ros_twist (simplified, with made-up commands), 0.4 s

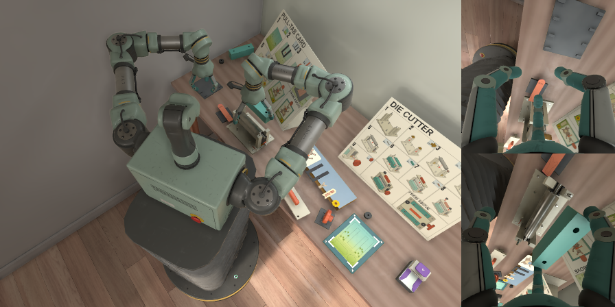R 434 -14 169, 0 0 -100, 90 -43 0, 142, tips 0 -82 147, 73 42 144, -74 42 145. L 500 240 129, 0 0 -100, 94 35 0, 62, tips 0 39 147, 34 -20 147, -34 -19 147. Base. Camera -246 -273 1110, 43 23 -87, 45 -89 -1

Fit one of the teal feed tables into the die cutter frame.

right_twist: {linear: {x: 0.003, y: -0.001, z: -0.061}, angular: {x: -0.01, y: 0.01, z: 0.00}}
right_gripper: {position: 0.142}
right_thumb: {thumb_x: 0.000, thumb_y: 0.000, thumb_z: 0.000}
right_index: {index_x: 0.000, index_y: 0.000, index_z: 0.000}
right_middle: {middle_x: 0.000, middle_y: 0.000, middle_z: 0.000}
left_twist: {linear: {x: 0.000, y: 0.000, z: 0.000}, angular: {x: 0.00, y: 0.00, z: 0.00}}
left_gripper: {position: 0.062}
left_thumb: {thumb_x: 0.000, thumb_y: 0.000, thumb_z: 0.000}
left_index: {index_x: 0.000, index_y: 0.000, index_z: 0.000}
left_middle: {middle_x: 0.000, middle_y: 0.000, middle_z: 0.000}
cmd_vel: {linear: {x: 0.000, y: 0.000}, angular: {z: 0.000}}
